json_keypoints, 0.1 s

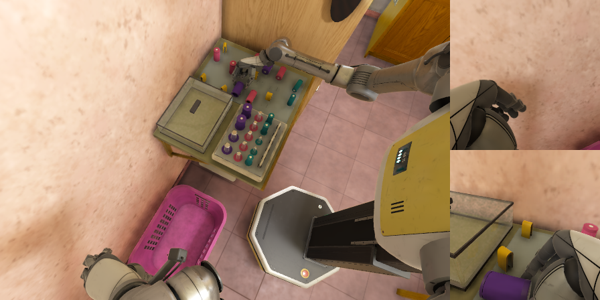R 577 -430 39, 6 49 -87, 99 -11 0, 18, tips 15 26 134, 17 73 135, 7 47 75, -11 43 67. L 579 344 380, 0 0 -100, -100 0 0, 104, tips 9 10 133, 25 -112 135, 6 -113 135, -11 -113 131. Base. Camera 426 245 950, 10 -36 -93, -93 -35 3
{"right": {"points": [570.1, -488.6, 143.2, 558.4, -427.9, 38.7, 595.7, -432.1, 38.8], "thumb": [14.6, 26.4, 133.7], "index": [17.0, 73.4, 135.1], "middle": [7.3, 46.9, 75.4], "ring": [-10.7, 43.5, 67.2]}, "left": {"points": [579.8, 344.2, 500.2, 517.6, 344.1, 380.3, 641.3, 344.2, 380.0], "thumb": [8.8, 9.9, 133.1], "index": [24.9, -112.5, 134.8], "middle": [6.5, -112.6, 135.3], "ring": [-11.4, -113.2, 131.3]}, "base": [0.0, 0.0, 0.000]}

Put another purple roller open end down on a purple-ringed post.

{"right": {"points": [569.7, -476.6, 173.2, 565.4, -425.7, 64.0, 588.1, -427.7, 64.6], "thumb": [15.5, 41.7, 130.0], "index": [18.7, 58.9, 131.4], "middle": [7.2, 46.9, 73.3], "ring": [-10.6, 43.5, 64.1]}, "left": {"points": [579.4, 344.4, 500.2, 517.4, 344.3, 380.3, 641.1, 344.4, 380.2]}, "base": [0.0, 0.1, 0.000]}
